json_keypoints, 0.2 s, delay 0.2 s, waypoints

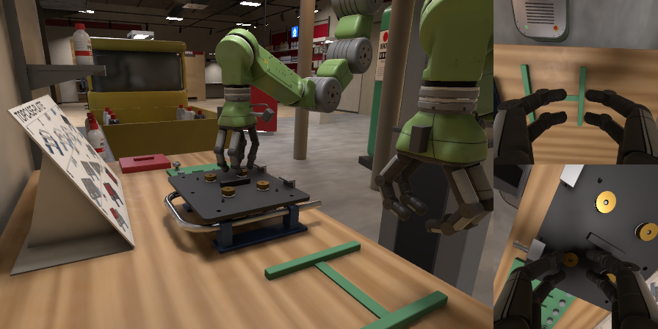R 514 -99 99, 0 0 -100, 85 53 0, 32, tips 18 -24 147, 18 24 146, -18 24 146, -18 -24 147. L 433 311 112, 0 0 -100, -1 100 0, 24, tips 18 20 131, 18 -20 131, -18 -20 131, -18 20 130. Base. Camera 818 536 302, -44 -85 -28, -89 46 0
{"right": {"points": [513.7, -99.2, 218.6, 491.5, -112.8, 98.6, 535.7, -85.4, 98.6], "thumb": [18.3, -24.1, 146.6], "index": [18.4, 23.9, 146.4], "middle": [-18.4, 24.1, 146.5], "ring": [-18.4, -24.1, 146.6]}, "left": {"points": [432.9, 310.6, 232.3, 432.7, 332.9, 112.3, 433.2, 288.7, 112.3], "thumb": [18.4, 20.0, 130.6], "index": [18.4, -20.2, 130.7], "middle": [-18.4, -20.0, 130.6], "ring": [-18.4, 20.4, 130.3]}, "base": [0.0, 0.0, 0.000]}

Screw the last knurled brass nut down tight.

{"right": {"points": [520.3, -99.2, 216.4, 515.8, -124.7, 96.4, 524.0, -73.7, 96.4], "thumb": [18.6, -24.9, 146.6], "index": [18.4, 24.4, 146.4], "middle": [-18.4, 24.1, 146.2], "ring": [-18.4, -24.8, 146.3]}, "left": {"points": [432.3, 310.3, 232.6, 432.3, 333.0, 112.7, 432.8, 287.8, 112.6], "thumb": [18.4, 20.8, 130.1], "index": [18.4, -20.4, 130.9], "middle": [-18.4, -20.7, 130.5], "ring": [-18.4, 21.0, 130.4]}, "base": [-0.1, -0.1, 0.000]}
